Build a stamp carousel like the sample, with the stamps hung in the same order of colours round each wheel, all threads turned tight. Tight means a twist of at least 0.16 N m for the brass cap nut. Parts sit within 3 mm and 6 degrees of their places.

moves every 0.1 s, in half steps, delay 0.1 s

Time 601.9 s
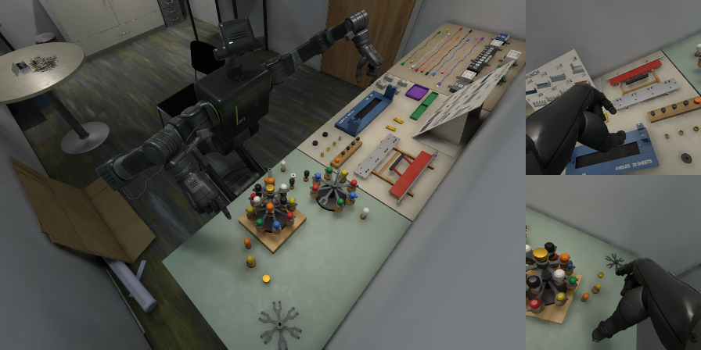C552 R456657346516598512560500420072t515488623i516605624m506544575r490540567l478539560e371654376 L596657489488598483419500558019t515477625i515429626m506457574r490459566l479461560e563655573

R516550475502512496500t500512501i500489501
R524574463502518496500t500513500i500488500
R529590454503520495500t500512500i500487500
R532598449503522495500t500513500i500487500
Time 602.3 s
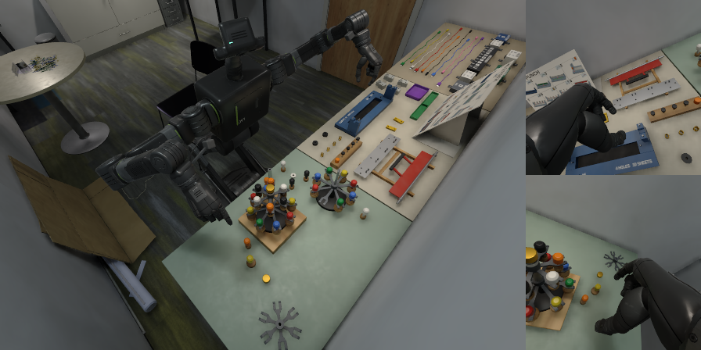C552 R459667341519598512553500415049t515503624i515591625m506544574r491541566l479539560e370656377 L596657489488598483419500558019t515477625i515429626m506457574r490459566l479461560e563655573

R532600449501524494500t500514500i500487500
R534600450501524494500t500512500i500488500
R534600450501524494500t500510500i500495500
R531596451501524494500t500503500i500495500
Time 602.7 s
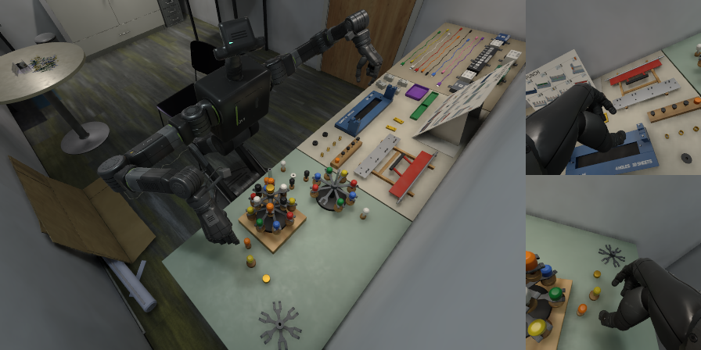C552 R466687331524596510540500408026t515518624i515575625m506544574r491541566l479539560e372657375 L596657489488598483419500558019t515477625i515429626m506457574r490459566l479461560e563655573

R527584458501520494500t500501500i500497500
R522564468500516496500t500498500i500499500
R513538480t500507499i500493499m500500499r500500499l500500499
R507516490t500502500i500499500m500500501r499500500
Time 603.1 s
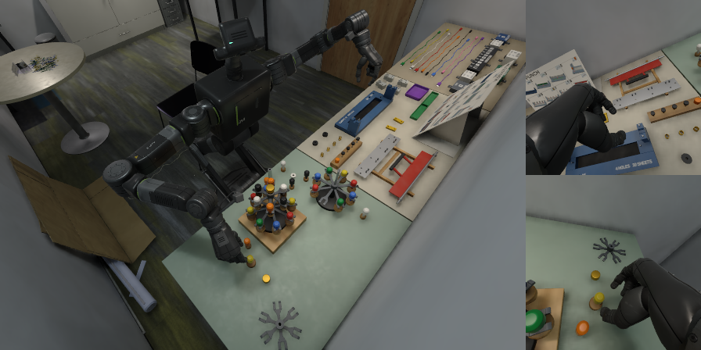C552 R471702323528596508528500404023t515520624i515572625m506544574r491541566l479539560e377659372 L596657489488598483419500558019t515477625i515429626m506457574r490459566l479461560e563655573

R502502496500502500500t500505499i500495499m500500499
Rt500510498i501490498m500500498r500500497l500500498
Rt500499500i500501500m500500501r500500501l500500501
R499502502m500500501r500500501l500500501
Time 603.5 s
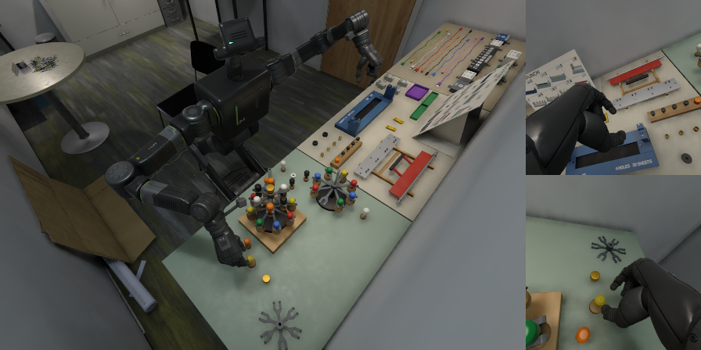C552 R471703322528596508527500404011t515528623i516564624m506543572r490540565l479539558e377659371 L596657489488598483419500558019t515477625i515429626m506457574r490459566l479461560e563655573

R505518503
R512536504t500501501i500500501
R515546506t500504501i500493501
R513542505t500505500i500491500
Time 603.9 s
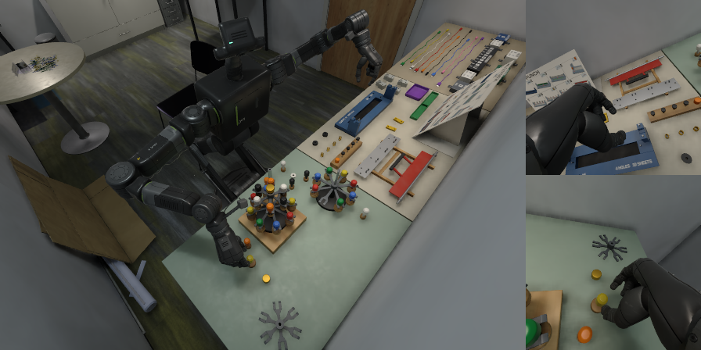C552 R473707323528596508527500404017t515524624i515570625m506543574r490540566l478539560e378660370 L596657489488598483419500558019t515477625i515429626m506457574r490459566l479461560e563655573

R507528504t500506500i500494500
Rt500503500
Rt500505499i500495499r500500499l501500499
R500498500t500505499i501492498m500500497r500500497l501500497
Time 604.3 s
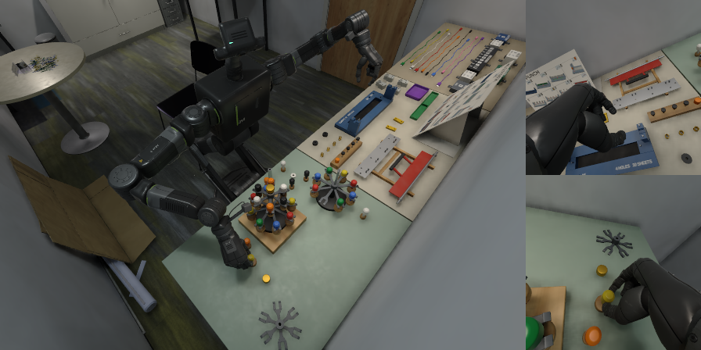C552 R474712324528596508527500404009t515529625i515563626m506543574r490540566l479539560e379660370 L596657489488598483419500558019t515477625i515429626m506457574r490459566l479461560e563655573

Rt500504499i501494498
Rt500506498i501493498m500500497r500500497
Rm500500497r500500497l500500498
R501498498m500500497l500500498
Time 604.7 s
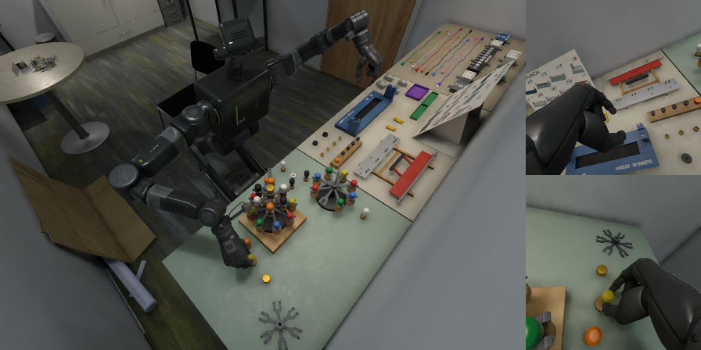C552 R474712323528596508527500404009t515529624i515561625m506544571r490540563l479539557e379660370 L596657489488598483419500558019t515477625i515429626m506457574r490459566l479461560e563655573

Rt501507499m500500497r500500497
Rm500500497r500501498l500501498
Rr500501498
Ri501493498m500501498
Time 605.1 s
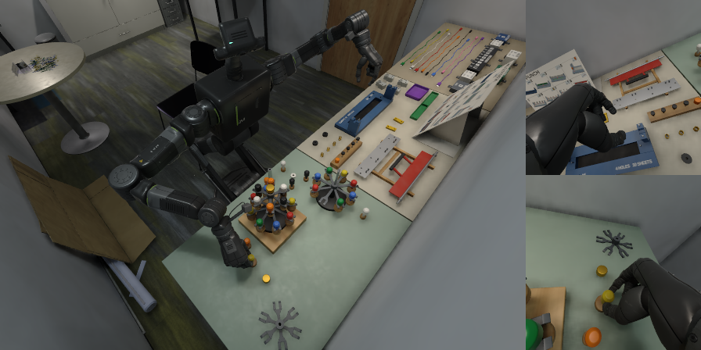C552 R474712323528596508527500404009t515529625i515562625m507544567r490541560l478540554e379660370 L596657489488598483419500558019t515477625i515429626m506457574r490459566l479461560e563655573

Rt500507498r500501498l500501499
R499486502m500500499
R499464502500502500500
R502432501500506500500t501508498i501492498m500500499
R502402501500508500500r500501499l501500499e505482496
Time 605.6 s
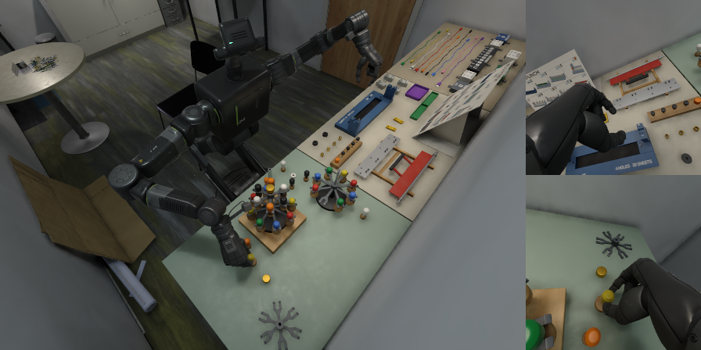C552 R474708323528596508526500403009t515529624i515562625m507544566r490542558l478541553e379660370 L596657489488598483419500558019t515477625i515429626m506457574r490459566l479461560e563655573

R524398506500514500500t501509498i501491498m500500498e528476481
R560422514500522500500m500500498e563480464
R599456524500528500500t501510498i502490497r499501499l500501499
R620474526500532500500
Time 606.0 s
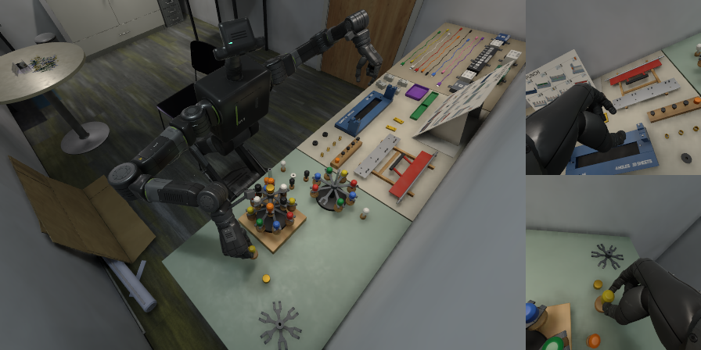C552 R481692325529595505515500401009t515529624i515561626m507544564r490542557l479541552e389656364 L596657489488598483419500558019t515477625i515429626m506457574r490459566l479461560e563655573

R623478528500532500500t501509498i502491497
R623482530500532500500t501508498i501492498
R623482530500534500500i500493498
R623482530500534500500t501507498i500494498m500500501r500499500l500499500
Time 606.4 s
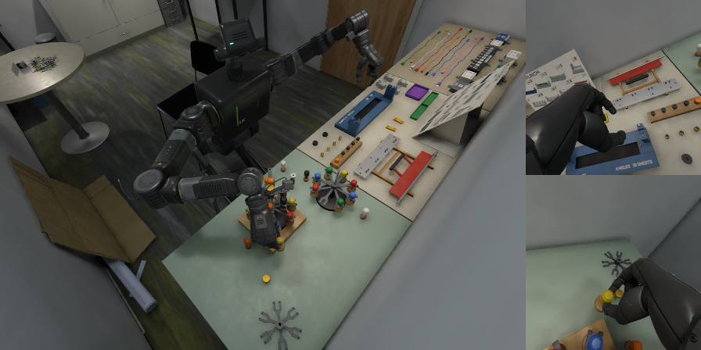C552 R508688331530595498491500400009t515529625i516561626m507545563r489543557l478542552e417653357 L596657489488598484419500558019t515477625i515429626m506457574r490459566l479461560e563655573

R620482531500532500500r500499501l500499501
R620482531498532499500t501506498m500500502
R602492542498532499500t501508498i501492498
R574512565500534500500t501510498i502489497m499500500l501500500
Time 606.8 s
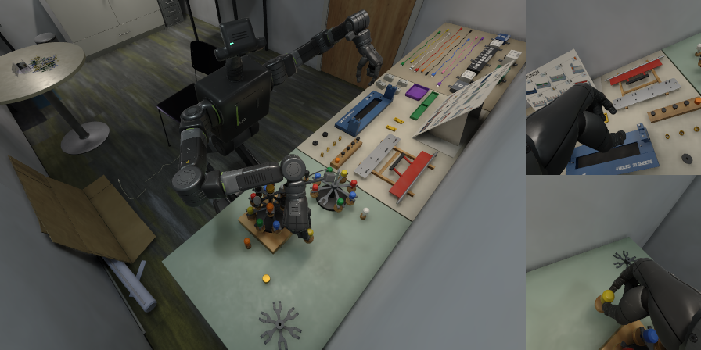C552 R529685335529596492472500404009t515529624i515562625m507544565r490542558l478541552e447650360 L596657489488598484419500558019t515477625i515429626m506457574r490459566l479461560e563655573

R538534589501534498500t501512497i502488496m500500499r500501499l501500499e583488531
R510548603501532498500e560476528
R497550607499532497500t501511497i502489496m500501499l500501499e547464527
R495552606502530496500i502490497m500501499r500501499e554470531
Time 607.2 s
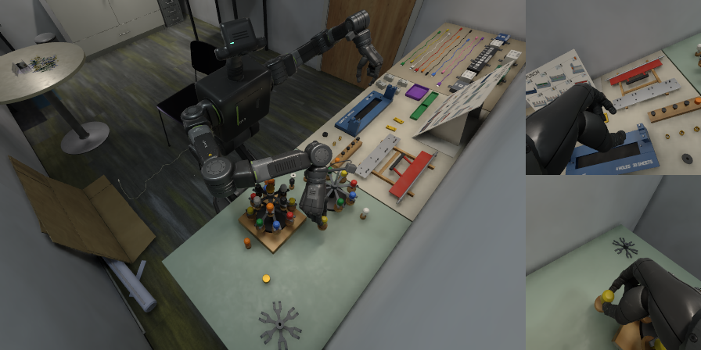C552 R536692352527595486452501413008t515529624i516561625m507544564r490543557l478541552e460647365 L596657489488598483419500558019t515477625i515429626m506457574r490459566l479461560e563655573

R504540593504524497500e553466536
R515522569e549468536
R516506543t501512497i501488496e537474529
R508500518502502501500
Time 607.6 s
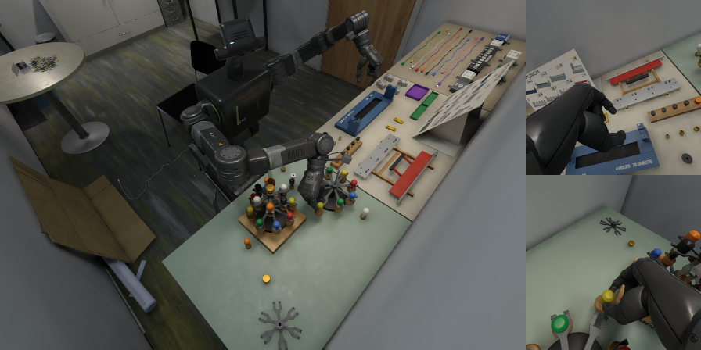C552 R538699368526595483440502420009t515530624i516561625m507545563r490543556l478542551e469641371 L597657489488598483419500558019t515477625i515429626m506457574r490459566l479461560e563655573

hold
hold
hold
hold
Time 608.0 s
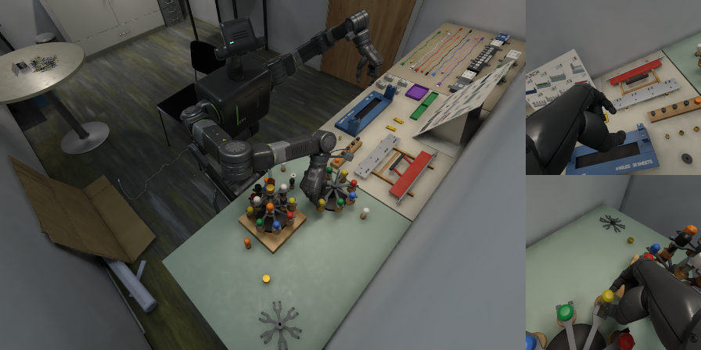C552 R539699370525595484440502420009t515530624i515561625m507545563r490543556l478542551e470641372 L596657489488598483419500558019t515477625i515429626m506457574r490459566l479461560e563654573

Rt501511497i502489497
R497498501
R496498500
hold
Rt501510498i501490497
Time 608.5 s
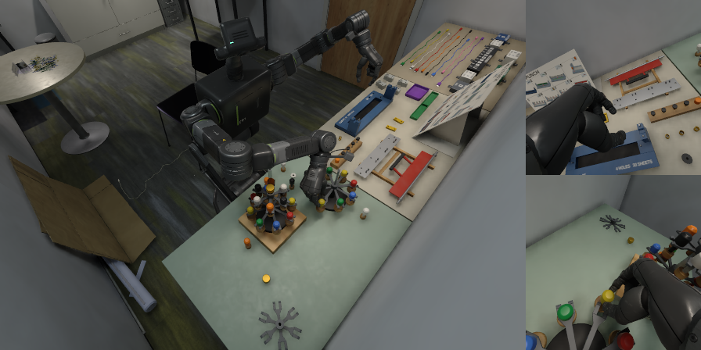C552 R538699370525595484440502420009t515530624i516561626m507545563r490543556l478542551e469641372 L596657489488598483419500558019t515477625i515429626m506457574r490459566l479461560e563654573

Rt501509498
Ri501491497
R499498502
R504498509t500508498i501492498
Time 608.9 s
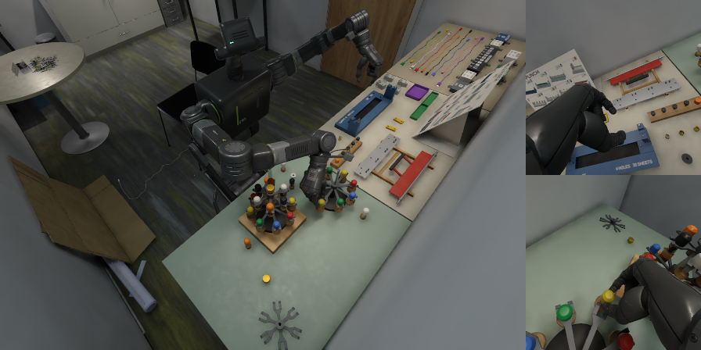C552 R538699370525595484440502420009t515529624i515561625m507545563r490543556l478542551e469641372 L596657489488598483419500558019t515477625i515429626m506457574r490459566l479461560e563654573

R509500516497500501500r500499500e518488517
R513500523e526484523
R513500523496500503500t501508498e527482526
R512504520t501507498
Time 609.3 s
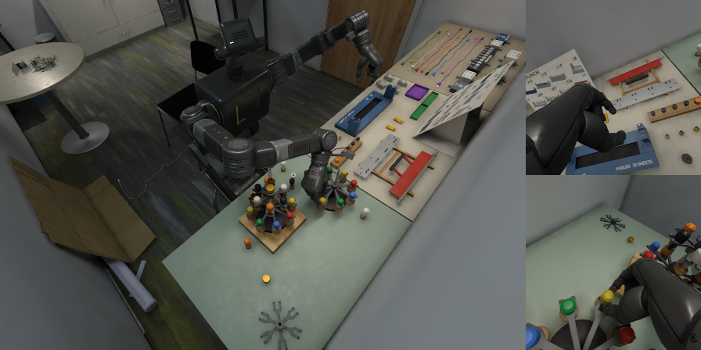C552 R541699373525595482440501420009t515529624i515562626m507545563r490543556l478542551e473639375 L596657489488598483419500558019t515477625i515429626m506457574r490459566l479461560e563655573

R509506514i501493498m500499501r500500501l501499501
R503506506t501506499m500499502
hold
Rt501507498i501492497
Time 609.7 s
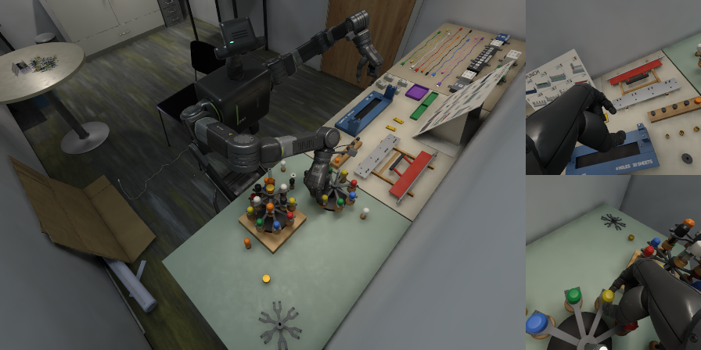C552 R542701375524595482440500420009t515529624i515562626m507544564r490542557l478541552e475639377 L596657489488598483419500558019t515477625i515429626m506457574r490459566l479461560e563654573

Ri501492498
Ri501493498
R497498501t500504499i500497499
R497500501t500500501i500499500
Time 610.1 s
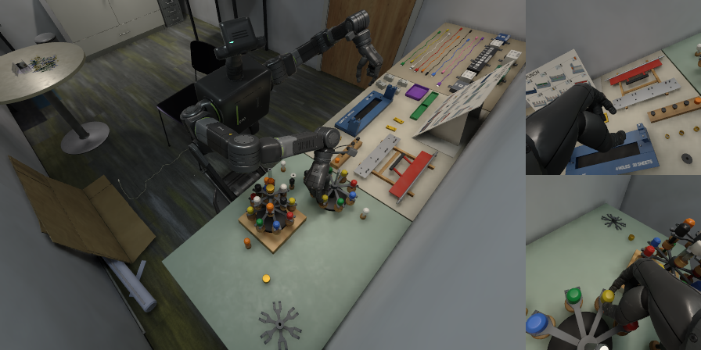C552 R542701375524595482440500420009t515529624i515562626m507544565r490542557l479541552e475639377 L596657489488598483419500558019t515477625i515429626m506457574r490459566l479461560e563654573

Rt500499501i500501500
Rt500498500i500501500
Rt500498500i500502500
Rt500497500i500503500
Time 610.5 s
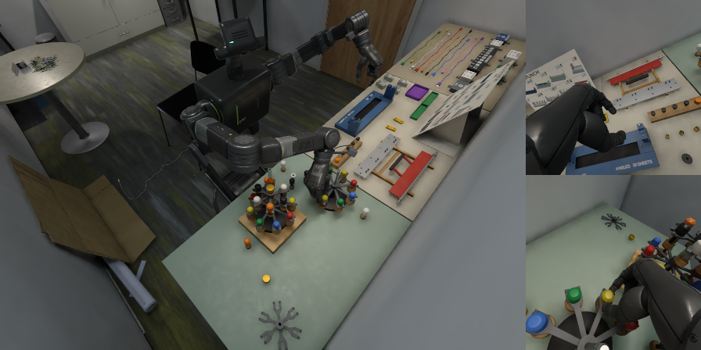C552 R543701375524595482440500420011t515527625i515563626m507544565r490542557l479541552e476639377 L596657489488598483419500558019t515477625i515429626m506457574r490459566l479461560e563654573

Rt500494500i500507500m500499503r500498502l500499502
Rt500496500m500499505r500498504l500499504
Rm500500504r500498504l500499503
Rm500501504r500498503
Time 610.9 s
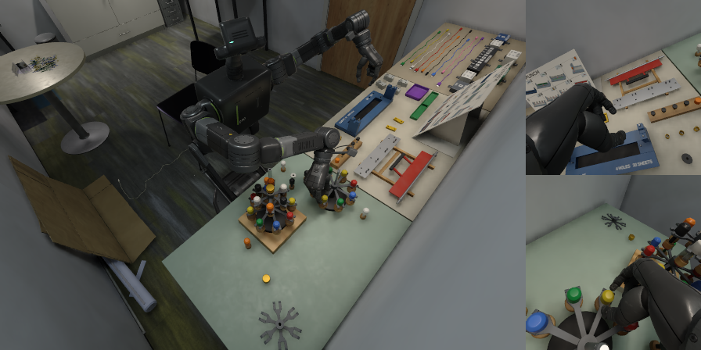C552 R542701375524595482440500420019t515522625i515570626m507543569r490541560l478540555e476639377 L596657489488598483419500558019t515477625i515429626m506457574r490459566l479461560e563654573

R497496501498500499500t500502500i500499500m500501503r500499503l500500502
R493480505
R483464514500504500500m499500502r500500502e497464510
R463458539501514498500r500500502l500500502e495438518
